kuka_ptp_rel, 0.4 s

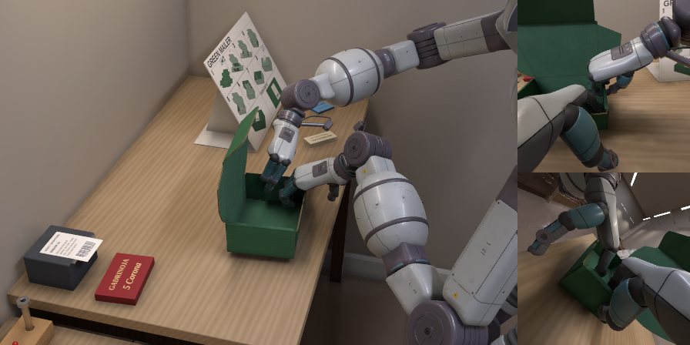R joints 70 48 -67 102 95 -39 -69, 669 -63 46, 33 26 -91, -9 97 24, 0, tips 19 43 150, 25 66 150, 9 58 77. L joints 40 22 -51 124 0 -86 82, 555 -65 35, 8 -40 -91, -96 -29 4, 83, tips 21 -6 153, 27 -111 154, 6 -110 154. Torso joints 480. Base. Camera 326 1342 1028, 21 -81 -54, -97 -26 1

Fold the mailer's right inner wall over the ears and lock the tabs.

R: PTP_REL {A1 0.01, A2 -0.05, A3 -0.19, A4 0.02, A5 -0.08, A6 0.19, A7 0.05}
R: GRIP(0.1)
L: GRIP(82.7)
L: SET_index({index_x 1.8, index_y 1.6, index_z 0.2})
